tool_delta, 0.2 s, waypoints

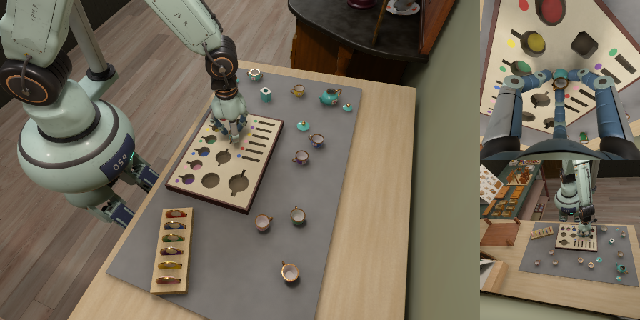R -74 623 567, 0 100 0, 96 0 -29, 30, tips 0 -24 146, 20 11 146, -20 11 146. Base. Camera 682, -7 80 60, 100 8 0

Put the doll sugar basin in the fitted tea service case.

R500500497500500500501t500499500i501500500m500500500
